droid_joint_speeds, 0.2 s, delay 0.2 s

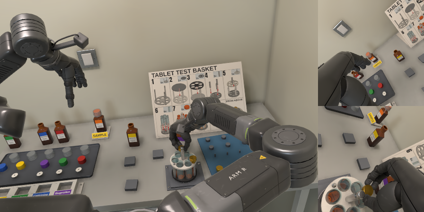R joints 101 63 -107 93 108 -46 -24, 519 -296 109, 0 -1 -100, 69 73 0, 16, tips 14 32 123, 23 63 125, 6 63 124, -10 42 57, -21 41 52. L joints 112 11 -63 92 73 -113 74, 437 -12 407, 0 0 -100, -100 0 0, 96, tips 15 12 123, 21 -106 124, 4 -106 125, -13 -107 122, -28 -104 102. Torso joints 303. Base. Camera -198 -300 721, 85 8 -51, 2 -99 -11

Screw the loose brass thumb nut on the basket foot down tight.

[0.09, -0.02, -0.14, 0.00, 0.05, 0.06, -0.01, 0.98, 0.001, -0.001, 0.000, 0.000, 0.006, 0.001, 0.000, 0.000, 0.000, 0.000, 0.005, -0.005, 0.000, 0.000, 0.000, -0.01, 0.00, 0.00, 0.01, 0.00, 0.00, 0.00, 0.00, 0.000, 0.000, 0.000, 0.000, 0.000, 0.000, 0.000, 0.000, 0.000, 0.000, 0.000, 0.000, 0.000, 0.000, 0.000, 0.003, 0.000, 0.000, 0.00]
